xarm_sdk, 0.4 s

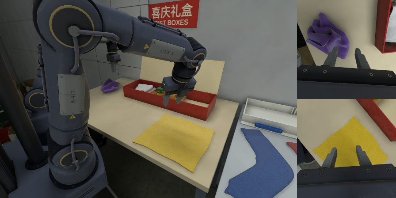R 429 -292 160, 17 38 -91, 91 -41 0, 48. L 560 326 148, 0 -1 -100, -3 -100 1, 43. Base. Camera -6 -614 433, 62 65 -44, 72 -70 -3
right.set_servo_cartesian([429.1, -292.3, 160.0, -180.0, -25.0, 65.6])
right.set_gripper_position(371)
left.set_servo_cartesian([559.7, 326.5, 148.4, 179.7, 0.1, -1.8])
left.set_gripper_position(333)
base.move(0.0, 0.0, 0.0)

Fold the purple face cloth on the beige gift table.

right.set_servo_cartesian([429.1, -292.2, 159.9, -180.0, -25.0, 65.6])
left.set_servo_cartesian([541.0, 412.7, 119.0, 180.0, 0.2, -6.3])
base.move(0.0, 0.1, 0.0)
